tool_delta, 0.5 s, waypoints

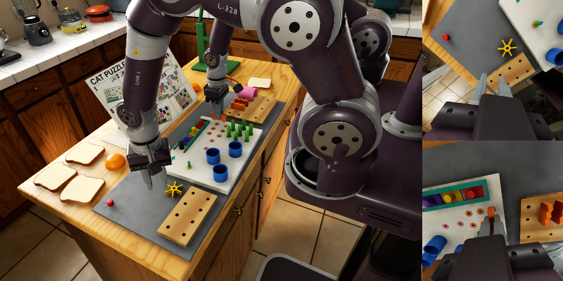R -5 564 847, 0 100 0, 44 0 90, 10. L -168 512 469, 0 100 1, 98 0 19, 27. Base. Camera 640, -4 63 77, 100 6 0

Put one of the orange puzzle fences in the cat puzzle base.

R489500524500500500490 L500500500500500500500 B500500500
